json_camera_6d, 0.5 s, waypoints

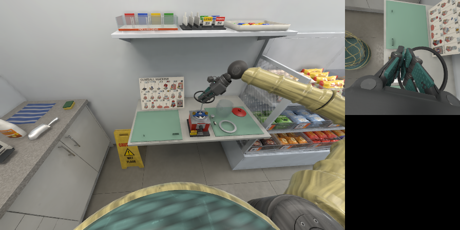R 186 -99 707, -55 51 66, 21 -68 70, 5. Base. Head -14 44. Camera 760, 0 -72 -70
{"arm": {"position": [0.186, -0.099, 0.707], "rotation": [-0.810, -0.523, -0.267, 0.212, -0.685, 0.697], "gripper": 0.005}, "base": [0.000, 0.000, 0.000], "head": [-0.242, 0.768]}

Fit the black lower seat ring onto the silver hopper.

{"arm": {"position": [0.184, -0.020, 0.783], "rotation": [-0.811, -0.519, -0.268, 0.208, -0.686, 0.698], "gripper": 0.000}, "base": [0.000, 0.000, 0.000], "head": [-0.242, 0.768]}
